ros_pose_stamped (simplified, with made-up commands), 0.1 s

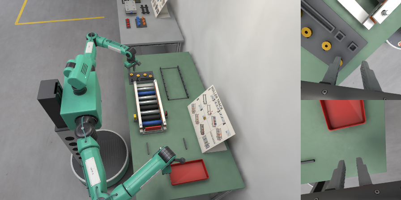R 489 -478 192, 0 0 -100, -2 -100 0, 22. L 408 427 123, 0 -1 -100, -87 -50 0, 40. Base. Camera 312 -827 1350, 13 59 -80, 98 -18 3
right_pose: {position: {x: 0.4888, y: -0.4783, z: 0.1921}, orientation: {x: -1.000, y: 0.011, z: 0.000, w: 0.001}}
right_gripper: {position: 0.0224}
left_pose: {position: {x: 0.4079, y: 0.4269, z: 0.1233}, orientation: {x: 0.866, y: -0.499, z: 0.001, w: 0.003}}
left_gripper: {position: 0.0403}
base: {forward: 0.0000, left: 0.0000, turn_left: 0.000}

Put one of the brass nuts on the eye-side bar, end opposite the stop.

right_pose: {position: {x: 0.4887, y: -0.4781, z: 0.1922}, orientation: {x: -1.000, y: 0.011, z: 0.000, w: 0.002}}
left_pose: {position: {x: 0.4070, y: 0.4743, z: 0.1036}, orientation: {x: 0.891, y: -0.453, z: 0.002, w: -0.001}}
